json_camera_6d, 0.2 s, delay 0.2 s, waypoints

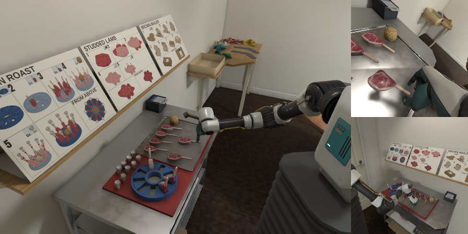R 130 123 1342, -14 90 42, 17 -40 90, 16, tips 15 25 124, 15 68 125, 7 43 74, -10 40 66, -22 39 59. Base. Camera 884, 3 -84 -54
{"arm": {"position": [0.130, 0.123, 1.342], "rotation": [-0.976, -0.196, 0.099, 0.171, -0.396, 0.902], "gripper": 0.016, "thumb": [0.015, 0.025, 0.124], "index": [0.015, 0.068, 0.125], "middle": [0.007, 0.043, 0.074], "ring": [-0.010, 0.040, 0.066], "little": [-0.022, 0.039, 0.059]}, "base": [0.000, 0.000, 0.000]}

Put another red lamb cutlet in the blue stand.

{"arm": {"position": [0.130, 0.138, 1.351], "rotation": [-0.976, -0.197, 0.093, 0.167, -0.398, 0.902], "gripper": 0.010, "thumb": [0.015, 0.029, 0.124], "index": [0.015, 0.065, 0.125], "middle": [0.006, 0.043, 0.074], "ring": [-0.010, 0.041, 0.065], "little": [-0.021, 0.039, 0.059]}, "base": [0.000, 0.001, 0.000]}
